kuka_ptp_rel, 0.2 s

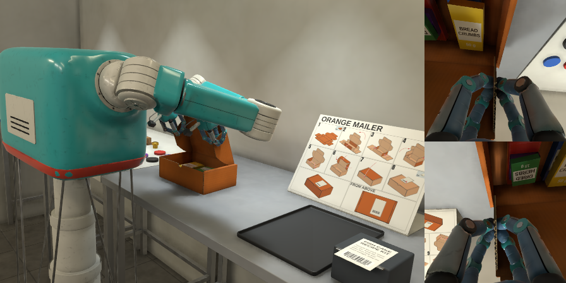R joints 64 39 -59 121 45 -101 44, 461 -122 172, 53 -2 -85, 67 62 41, 2, tips 0 -7 122, 8 0 122, 0 9 121, -7 0 122. L joints 65 33 -59 116 44 -102 43, 465 95 168, 52 2 -86, -66 64 -39, 2, tips 0 6 121, 8 0 121, 0 -9 121, -6 0 122. Torso joints 509. Base. Camera -454 -991 448, 70 68 -21, 71 -71 4

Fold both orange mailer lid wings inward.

R: PTP_REL {A1 -2.03, A2 0.59, A3 -5.17, A4 5.29, A5 -10.58, A6 0.15, A7 2.80}
R: GRIP(0.0)
L: PTP_REL {A1 -1.95, A2 0.61, A3 -5.16, A4 5.61, A5 -9.96, A6 -0.02, A7 3.47}
L: GRIP(0.0)
L: SET_index({index_x 0.0, index_y 1.0, index_z 0.5})
